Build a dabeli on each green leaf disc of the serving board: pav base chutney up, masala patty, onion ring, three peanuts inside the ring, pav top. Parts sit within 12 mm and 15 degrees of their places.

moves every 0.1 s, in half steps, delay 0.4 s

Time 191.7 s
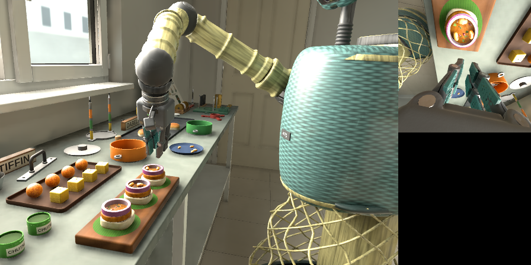C514 R476559444498593538406486530016e483465538

R516518610500500492500
R517516608500500492500
R517516608499500494500
R515516607499500494500e529522608
R514516603e532526605
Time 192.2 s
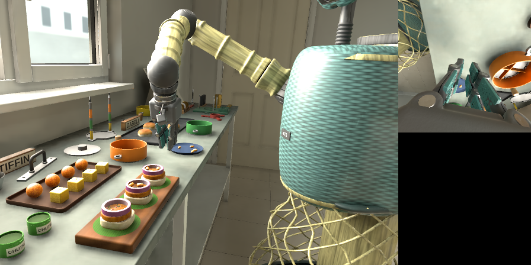C514 R479563471504593536405492530016e484467562

R512516588501500496500
R512510572501502496500
R506506550
R504504531500500498500
R501502515
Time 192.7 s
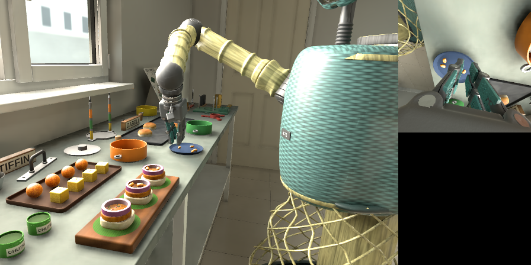C514 R484568502509594534405498530016e493473596

hold
hold
R500500498
hold
hold
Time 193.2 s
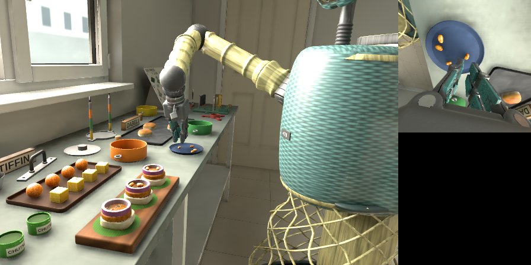C514 R486570512511594534405500531016e496475604

hold
R504510499
R507522497
R505526497
R502522498
R500514500
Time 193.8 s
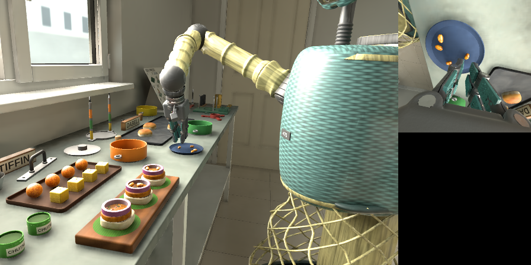C514 R486570512511593534405500531016e496475604

R500506500
hold
R500502500500500500491
hold
hold
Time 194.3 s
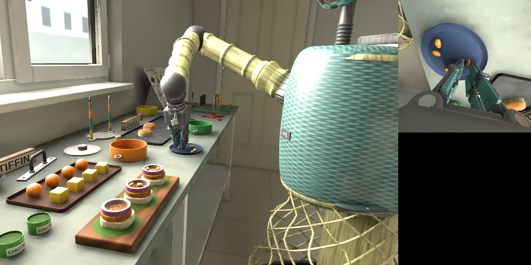C514 R487575512511593534405500531016e494477602

hold
hold
R500500498500500500497
hold
hold
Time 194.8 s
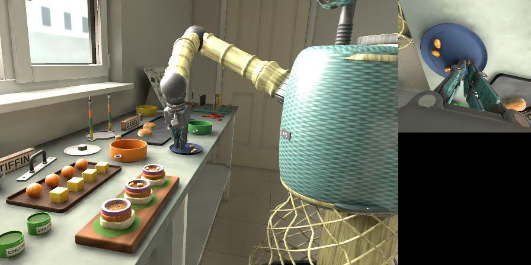C514 R486576512511593534405500531008e494477602

hold
R500484498
R501464494e508488502
R498444479500504500500e506480491
R497436465500506498500
R493442445500510498500
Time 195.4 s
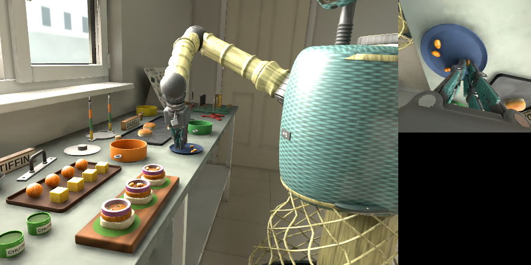C514 R487575512511593534405500531008e495476602

R492454431500512498500
R491474414499516496500
R490488402499520496500
R488498387497524495500e461500404
R487500377497526495500e460508398
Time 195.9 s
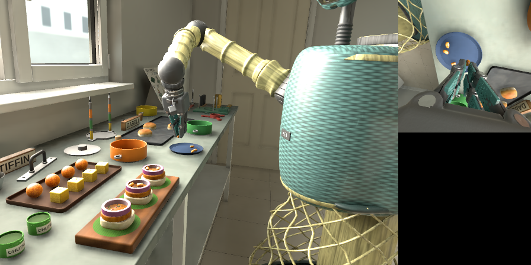C514 R486562505513593533406501535008e495470597

R485502372497528495500e464510395
R486504370495530497500
R486502370495530497500
R486502370495530497500
R486502370495530497500
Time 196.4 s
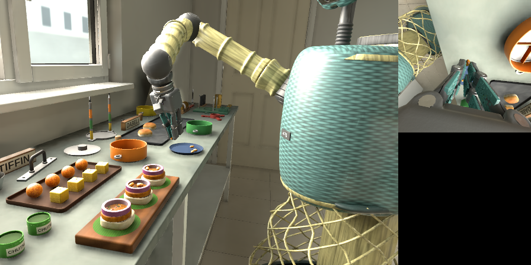C514 R482558474524593528416505554008e484468567

R486502370493530496500
R486502370493530496500
R485502372494530499500
R486502381494526499500
R487502393494522499500
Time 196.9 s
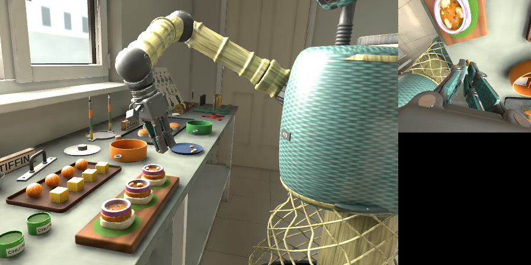C514 R479558442533592518433510573008e480470544

R490502412494518499500
R492502429496514501500
R494500450498508502500
R496500469498506500500
R497502487
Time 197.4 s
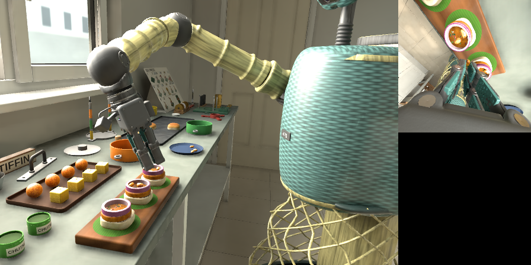C514 R474558407539592504454516588008e479477516

hold
R500500500
R500498500500500502500
hold
hold
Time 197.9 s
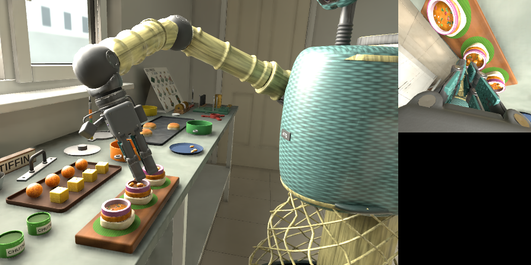C514 R473559397540592500460517590008e479479510

hold
R500508502
R499512504
R500514502
R500510500
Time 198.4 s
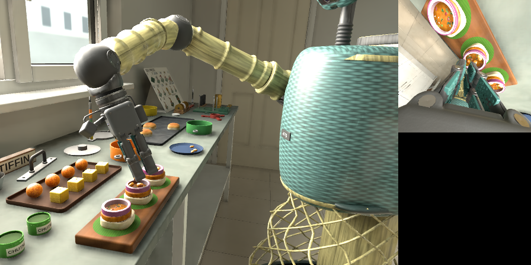C514 R473558397539592500460517590008e480479510

R500506500
R500502500500500500505
hold
hold
hold
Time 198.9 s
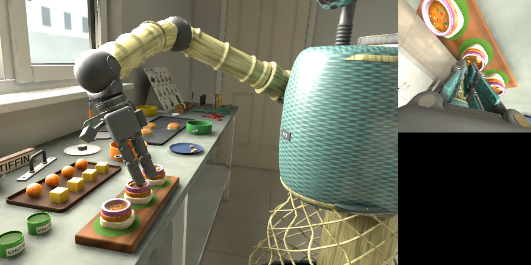C514 R473561398539592500460517590008e479480510

R500500500
hold
hold
hold
R503486507
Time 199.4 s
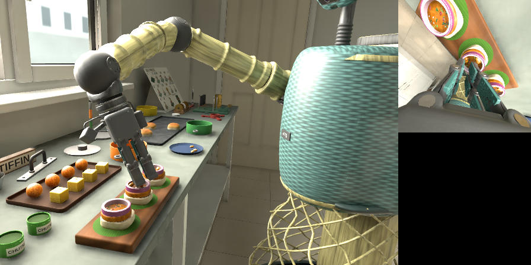C514 R473561398539592500460517590013e479480510

R505472515
R511474535
R517484557502502500506
R520488580504502501500
R525486595504502501500
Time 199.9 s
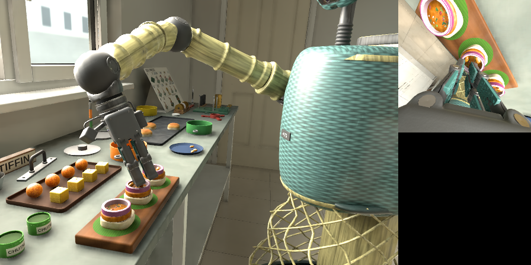C514 R473561398539592500460517590013e479480511

R530488602506504501500
R530488604506504501500
R530488604506502501500
R529486606506502501500
R529486606506504501500
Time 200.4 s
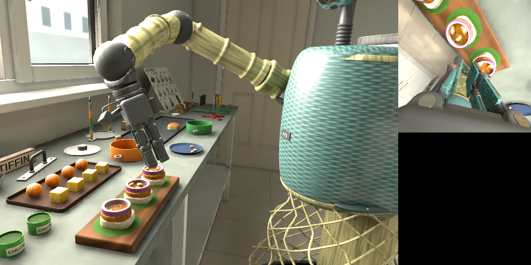C514 R478556415538592501461515591019e479472528

R530488602506504501500
R528498600506502501500
R528510600508502500500
R530514602508504500500
R530516604506504501500
